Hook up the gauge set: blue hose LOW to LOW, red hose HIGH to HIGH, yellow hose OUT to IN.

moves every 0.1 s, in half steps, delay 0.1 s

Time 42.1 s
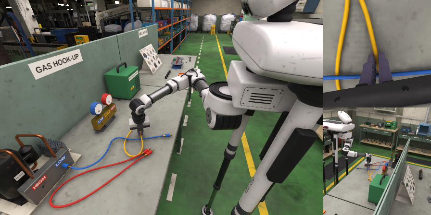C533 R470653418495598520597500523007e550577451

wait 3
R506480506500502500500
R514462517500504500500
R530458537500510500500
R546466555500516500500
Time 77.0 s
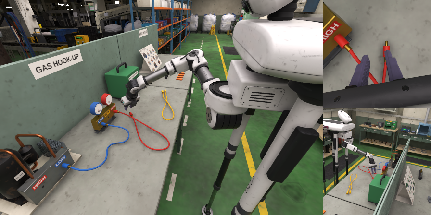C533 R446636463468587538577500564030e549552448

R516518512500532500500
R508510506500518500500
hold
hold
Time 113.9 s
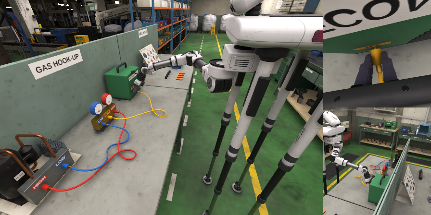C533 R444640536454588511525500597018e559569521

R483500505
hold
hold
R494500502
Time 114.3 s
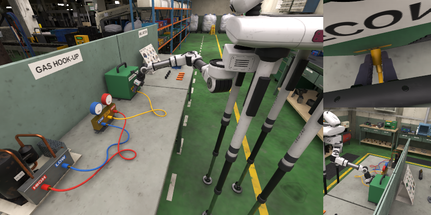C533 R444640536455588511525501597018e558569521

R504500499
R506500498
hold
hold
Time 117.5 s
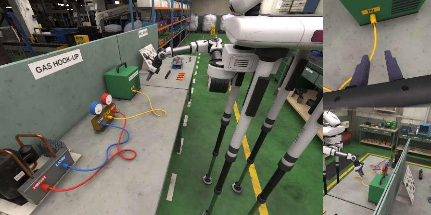C533 R476610528452587512524500597030e594548518

hold
hold
hold
hold
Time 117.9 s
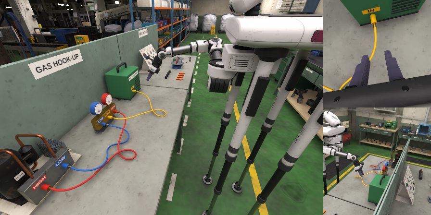C533 R476610528452587512524500597030e594548518

hold
hold
hold
hold
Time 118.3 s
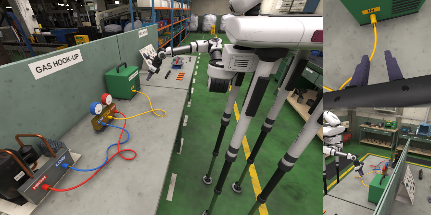C533 R476610528452587512524500597030e594548518

done
